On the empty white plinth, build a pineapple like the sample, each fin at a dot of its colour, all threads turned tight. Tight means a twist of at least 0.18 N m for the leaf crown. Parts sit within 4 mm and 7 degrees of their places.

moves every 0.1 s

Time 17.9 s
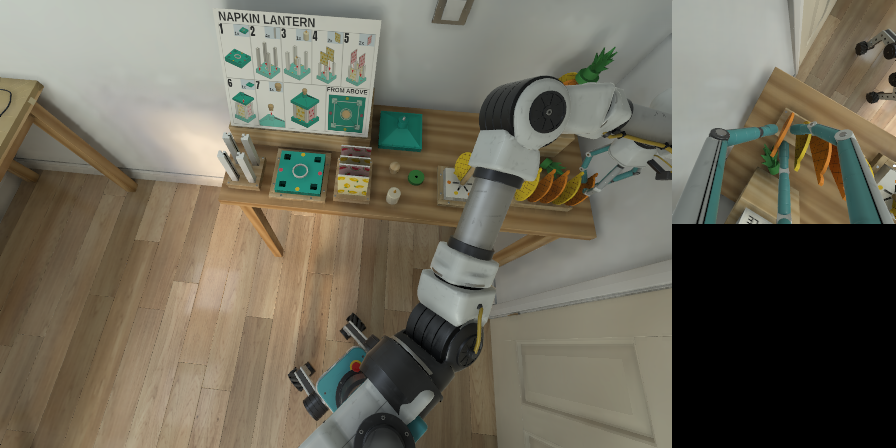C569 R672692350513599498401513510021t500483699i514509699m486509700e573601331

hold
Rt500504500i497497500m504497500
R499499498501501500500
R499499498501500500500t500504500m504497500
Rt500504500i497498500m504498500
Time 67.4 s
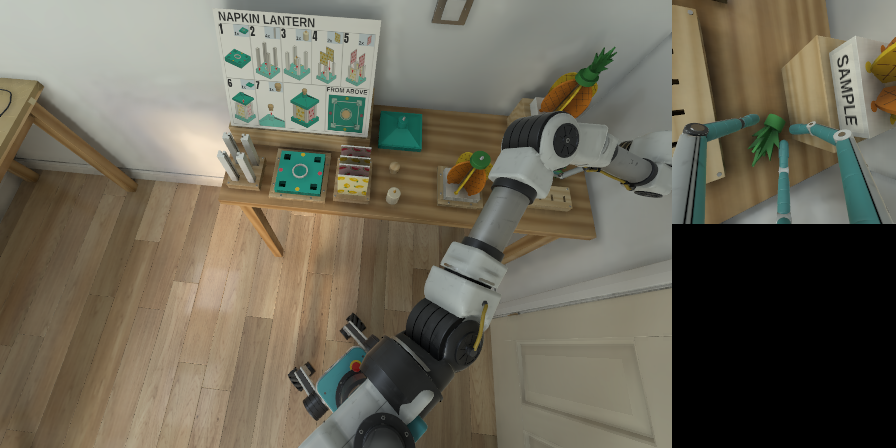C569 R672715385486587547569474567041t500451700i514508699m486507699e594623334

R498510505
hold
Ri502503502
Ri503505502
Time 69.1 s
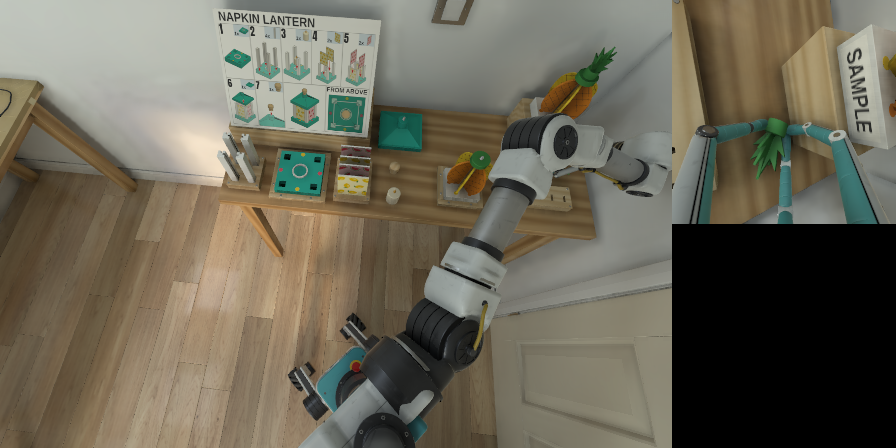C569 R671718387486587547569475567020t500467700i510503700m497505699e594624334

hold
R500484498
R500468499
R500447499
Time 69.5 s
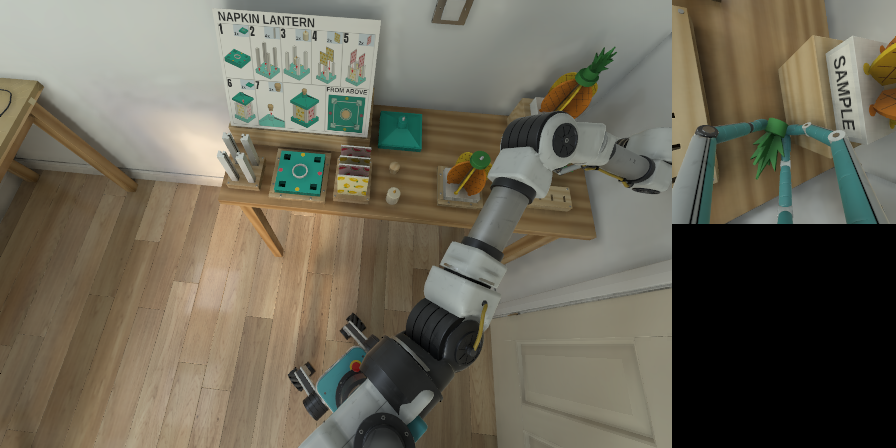C569 R671712387486587547569474567020t500467700i510503700m497505699e593623334

R499432499
R495422498499500499500
R489419497496499497500
R474423495490498491500
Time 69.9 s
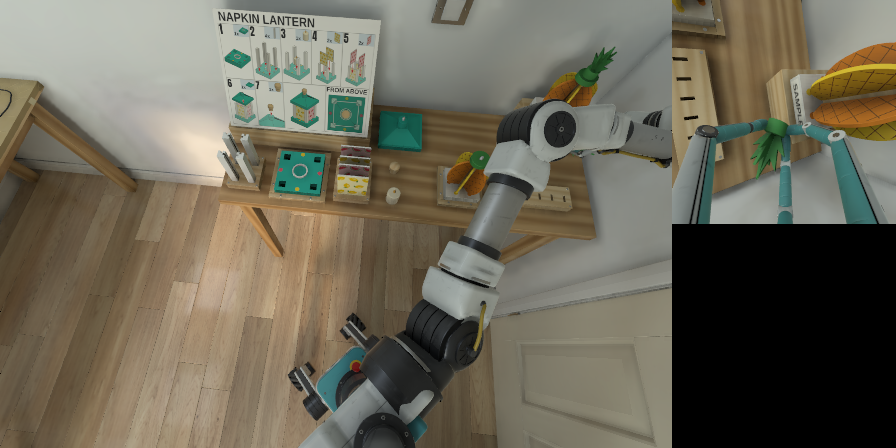C569 R669688386488588545568475568020t500467700i510503700m497505699e588616334

R457432493483497485500
R438447490477497477500
R424464488472496472500
R416479486470496468500
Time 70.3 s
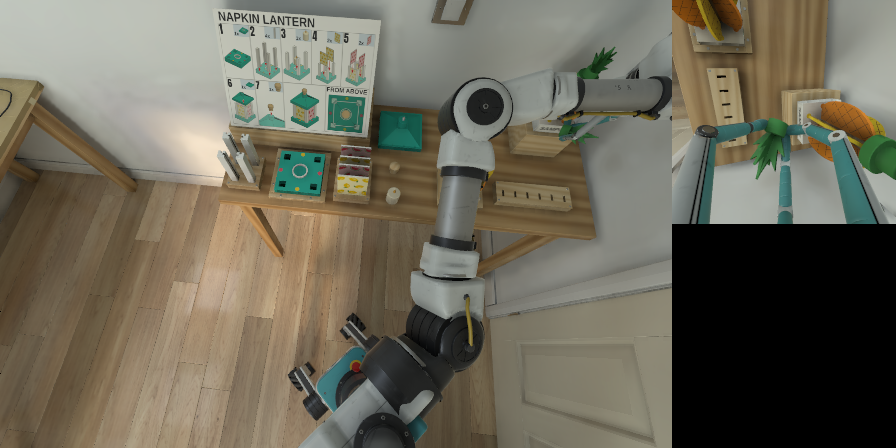C569 R652672382511597522559476577020t500467700i510503700m497505699e560612340

R413489485469495466500
R412494484469495465500
R412496484469496464500
R413497483471496463500
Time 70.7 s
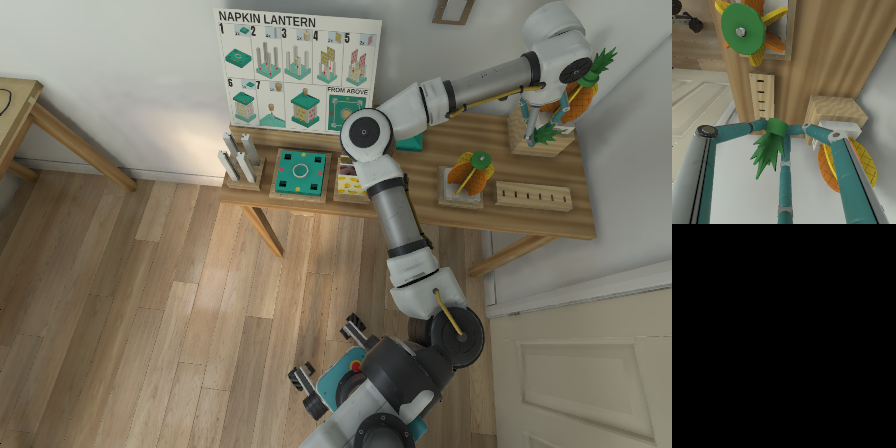C569 R630669376544590495548481586020t500467700i510503700m497505699e518631342

R415499482473496462500
R422504483476496465500e427594456
R434510484480497469500e446584455
R454518488486498478500
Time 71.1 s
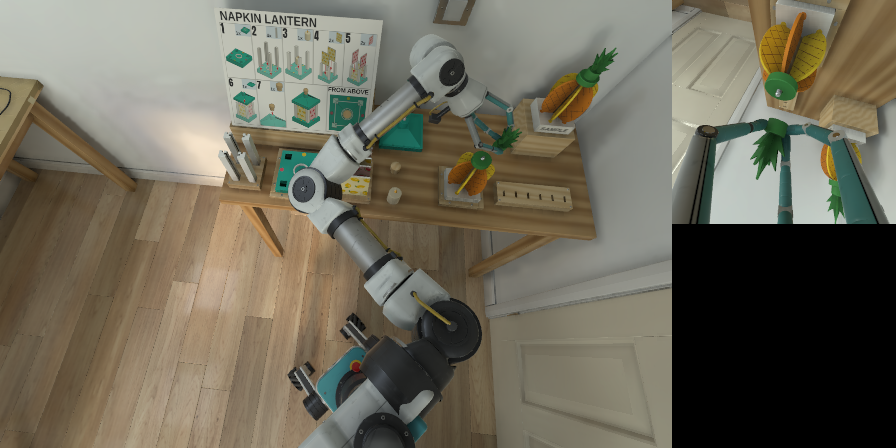C569 R605668370578558476537488592020t500467700i510503700m497505699e491661328

R473523492491499486500
R488519496
hold
hold
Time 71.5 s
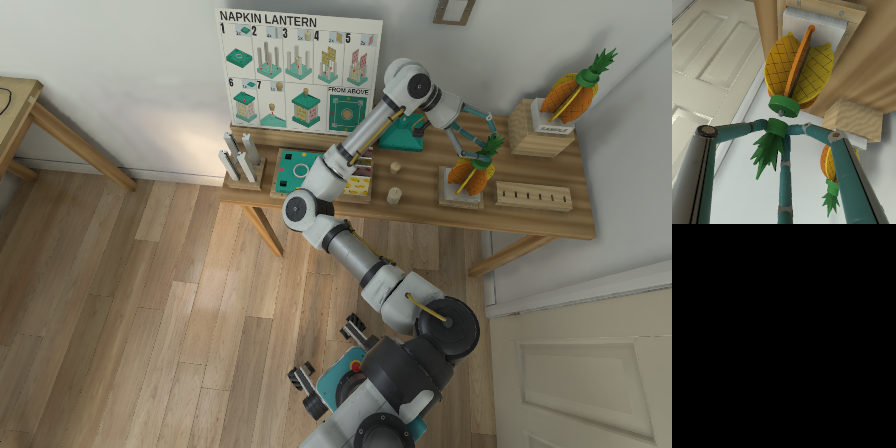C569 R600673369583550474535491593020t500467700i510503700m497505699e486674322

hold
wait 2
R500500498501500501500
R499502498501500502500
R499503498
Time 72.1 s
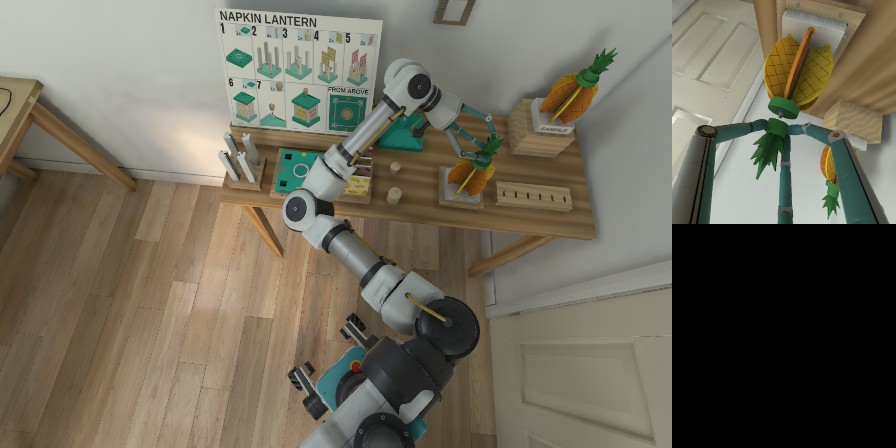C569 R600674369582550474535491593020t500467700i510503700m497505699e486674322

R499503498501500501500
R500503498
R500503498
R500504498
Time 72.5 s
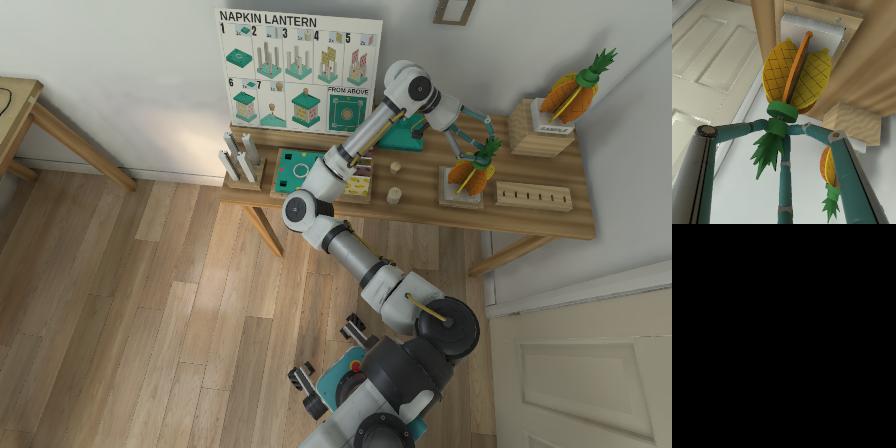C569 R600676369582551474535490593020t500467700i510503700m497505699e486674321

R500503498
R500502499
R500500499
hold
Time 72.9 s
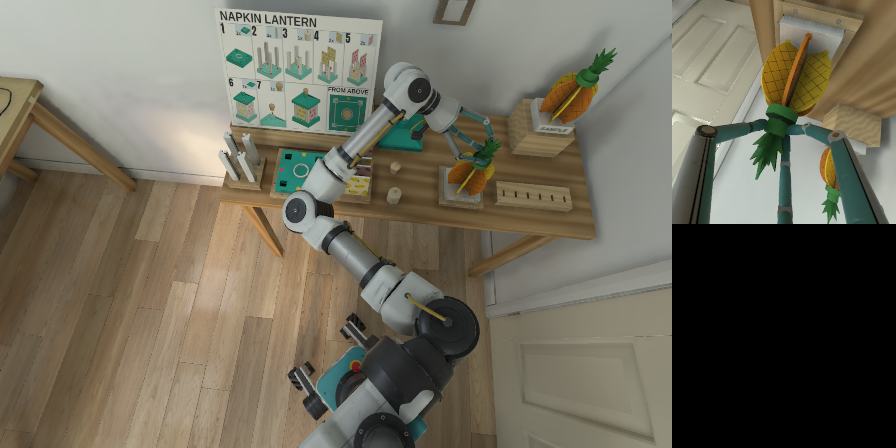C569 R600677369582551474535490593020t500466700i509503700m497504699e486675321

hold
Rt500488501i493501500m495498500
Rt500486501i491502500m493497500
Rt500486501i490503500m491496500
Rt500489500i497501500
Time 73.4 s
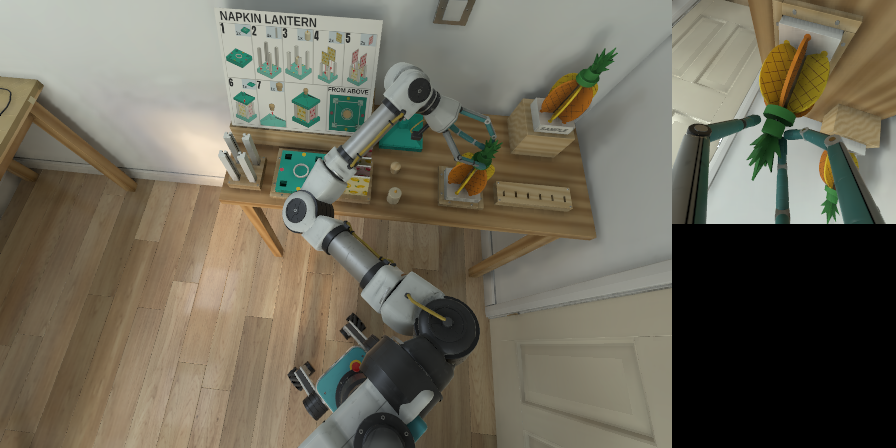C569 R600677369582551474535490593031t500452701i501506700m489502700e486675321

Rt500495499i503499500m500498500
Rt500499499i505498500m508500499
Rt500502499i506497499m511504499
Rt500502500i506496499m511504499
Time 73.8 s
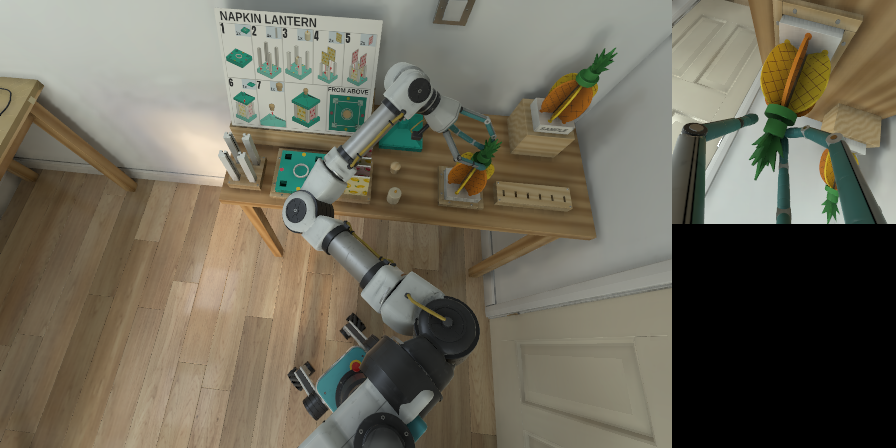C569 R600677369582551474535490593031t500449700i506504699m494505700e486675321

Ri506495499m511503499
Rm503499499
Ri498497499m498497500
Ri493499500m495497500
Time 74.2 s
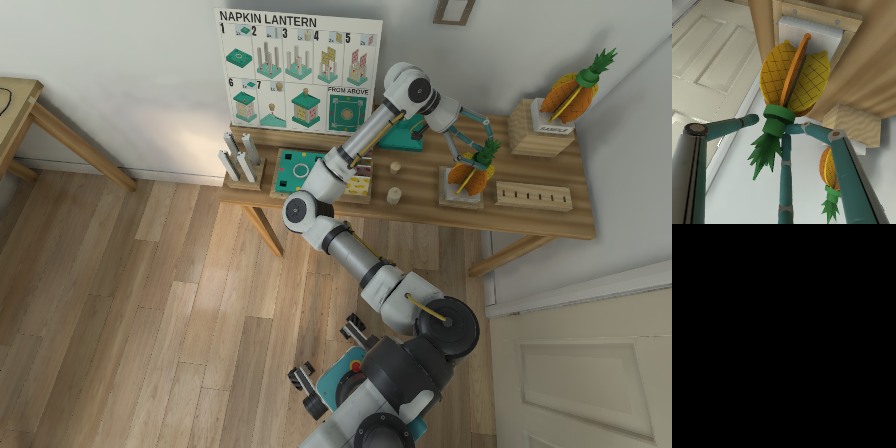C569 R600677369582551474535490593030t500450700i510501699m498504699e486675321

Ri492502501
Ri491505501m498499500
R497494501i491505500
R491487506i497501499
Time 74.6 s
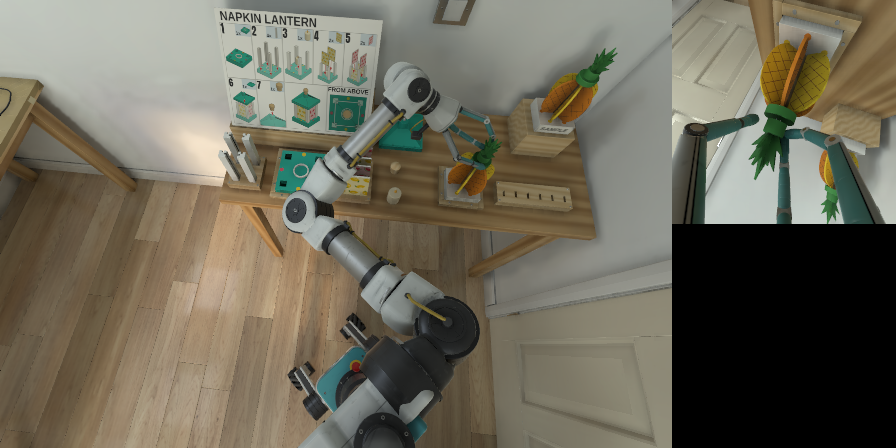C569 R599676369582551474535490593031t500450700i502507701m492504700e486675321

R483475510t500499500i501498499
R476464511i503497499
R476464508e498477504
R483474504t500499500i501499499m503500499
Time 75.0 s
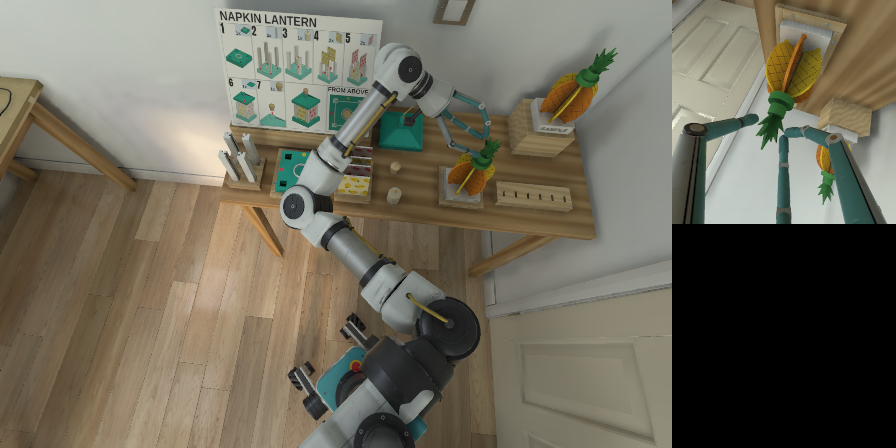C569 R592667373582551474535490593030t500449700i505504700m494503700e486669322

hold
Rm501500500
hold
R500498499
R500497498500498501500t500519500i521512500m478513500
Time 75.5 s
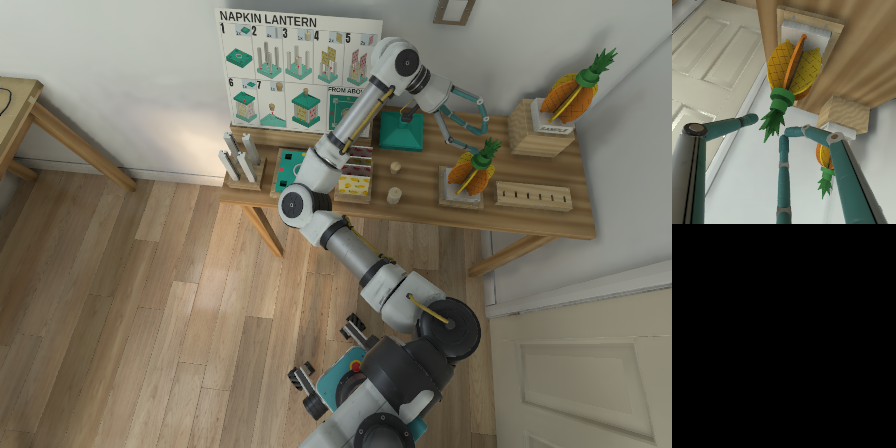C569 R591665373582551474535490593031t500449700i506504700m494503700e485667322

R501492495501486504500t500514500i526515500m473515500
R502486491501472508500t500509500i524513500m476514500
R503484487501458512500e464475463
R505484484500450513500e468468464
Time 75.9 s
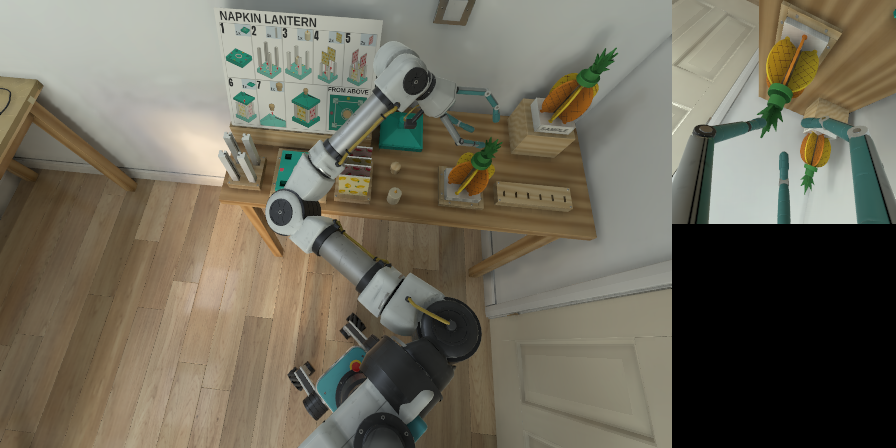C569 R592663373582557490518492598060t500463700i531518700m469518700e477661315

R508487484499447513500e483475480
R509489486497448512500e503484505
R511490488495449511500e517478523
R511491491494448510500e526456531
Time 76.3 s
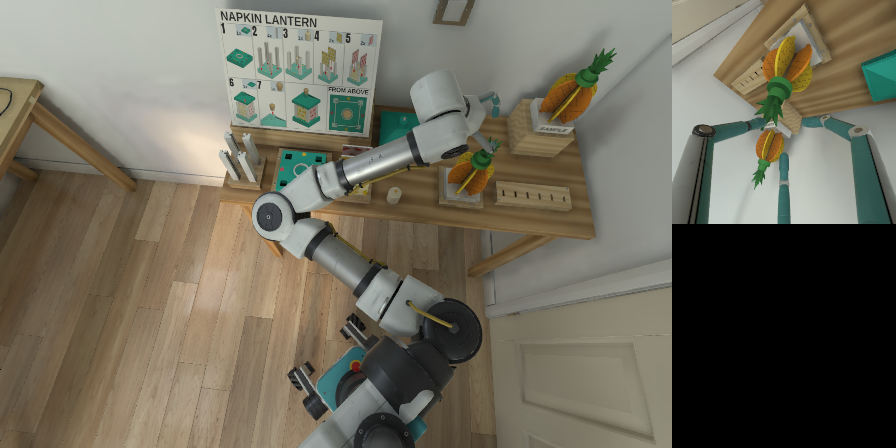C569 R593661372561571535457492590063t500462700i533519700m467519700e476654314

R511490492493448509500
R511491492491448508500
R510493494490449506500e549414523
R509494495489450505500e556417518
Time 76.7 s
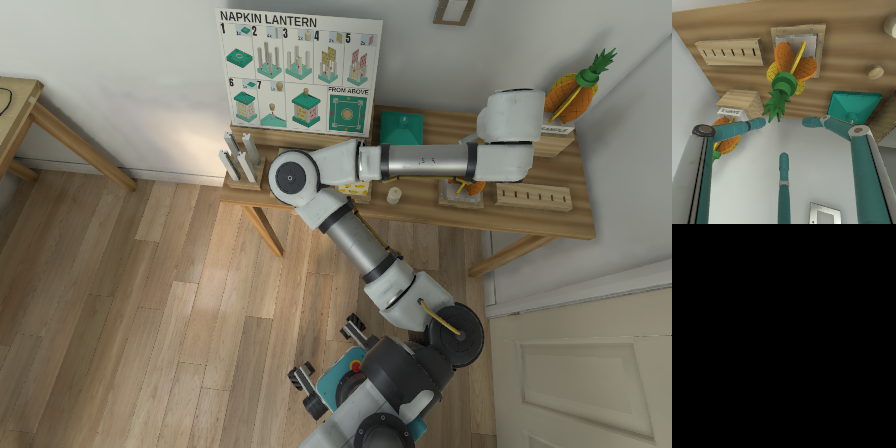C569 R594659371527580553415493553064t500462700i533519700m467519700e488630323

R508494496488450503500e561425513
R508494496487450502500e563435510
R508495497487449500500e561436500
R508495497487449498500e557445496
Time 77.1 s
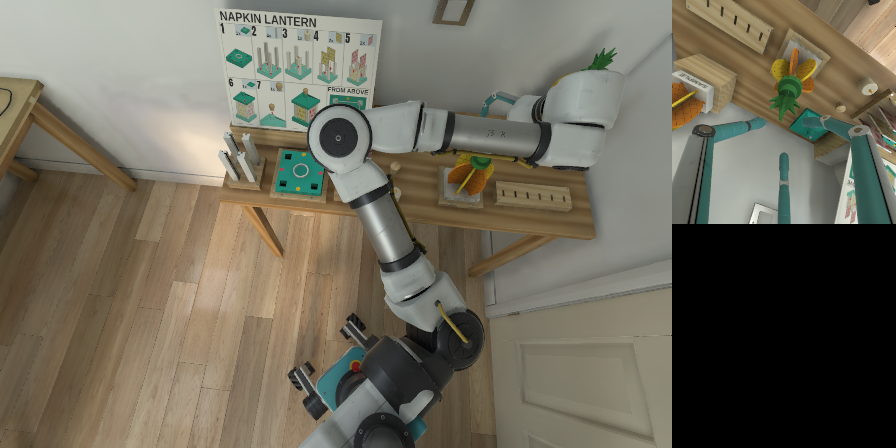C569 R595658370499587549400494508064t500462700i533519700m467519700e507606326

R507495497488449496500e551459497
R506495498489449494500e545462491
R505496499490450493500e540469491
R504496499491450491500e532477493
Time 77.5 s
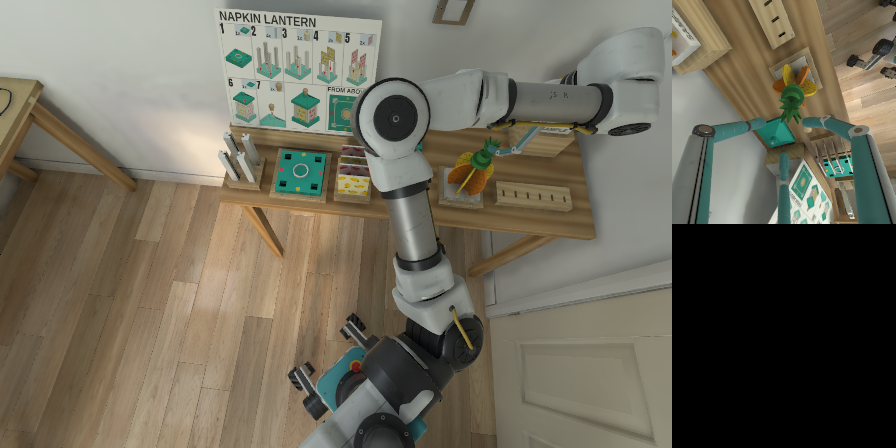C569 R595658368479594526416496446064t500462700i533519700m467519700e522591322

R504497498492450489500
R502498499493449488500
R502499498495449487500
R501501496497448487500
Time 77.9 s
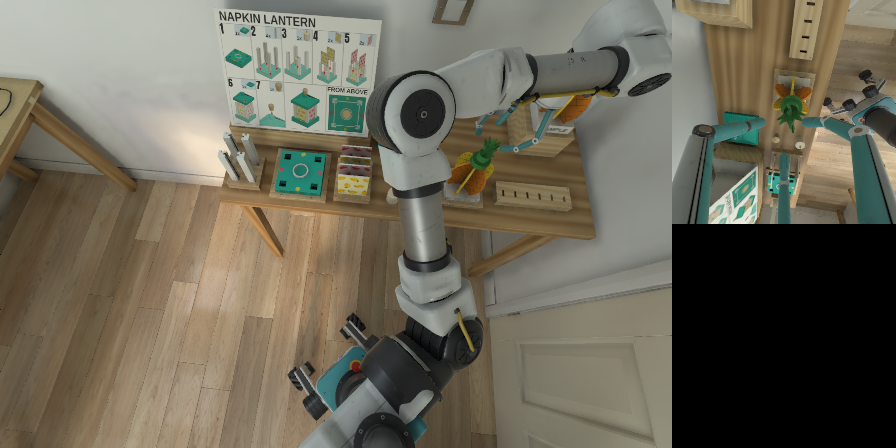C569 R596658367482598506458498409064t500462700i533519700m467519700e526588321

R501505495499445485500e488499494
R500511495501444485500e482499491
R500522495502455488500
R500532496502471492500
